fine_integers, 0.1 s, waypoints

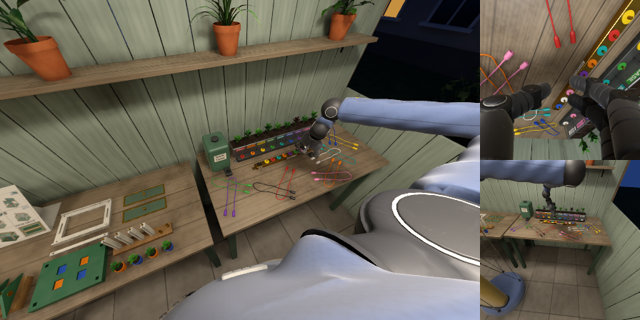R 584 -660 1053, 28 -25 -93, 90 40 16, 25, tips 0 -25 176, 15 23 178, -15 23 178. Base. Camera 126 -42 1738, 61 -26 -75, -40 -92 0
58443,-66005,105296,15425,22880,-775,2505,0,-2455,17619,1517,2300,17775,-1517,2300,17775,0,0,0

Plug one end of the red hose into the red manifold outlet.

58932,-65744,105329,15259,22766,-830,2564,0,-2462,17597,1517,2334,17786,-1517,2334,17786,15,48,-1
